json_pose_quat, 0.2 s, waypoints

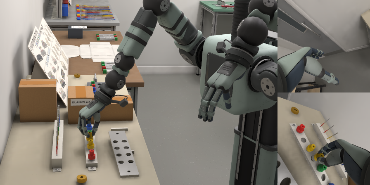R 536 -168 59, -1 1 -100, 99 -10 -1, 7, tips 12 29 105, 21 49 105, 5 49 106, -9 34 51. L 471 382 329, -1 0 -100, -97 -23 1, 81, tips 13 10 103, 18 -89 104, 3 -89 105, -11 -90 102. Base. Camera 1155 1148 718, -49 -80 -33, -86 51 4
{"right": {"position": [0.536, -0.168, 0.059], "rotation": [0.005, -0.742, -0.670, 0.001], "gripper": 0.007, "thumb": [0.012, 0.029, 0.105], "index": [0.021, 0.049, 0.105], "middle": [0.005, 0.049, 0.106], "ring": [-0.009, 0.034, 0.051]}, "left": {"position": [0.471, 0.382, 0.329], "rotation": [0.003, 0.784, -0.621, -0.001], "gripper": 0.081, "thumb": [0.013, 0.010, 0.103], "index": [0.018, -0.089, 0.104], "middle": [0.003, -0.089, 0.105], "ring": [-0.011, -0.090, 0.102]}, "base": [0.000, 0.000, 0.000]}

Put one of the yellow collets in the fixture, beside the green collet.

{"right": {"position": [0.531, -0.178, 0.098], "rotation": [0.005, -0.746, -0.666, 0.002], "gripper": 0.000, "thumb": [0.013, 0.038, 0.102], "index": [0.019, 0.044, 0.104], "middle": [0.005, 0.046, 0.104]}, "left": {"position": [0.470, 0.382, 0.330]}}
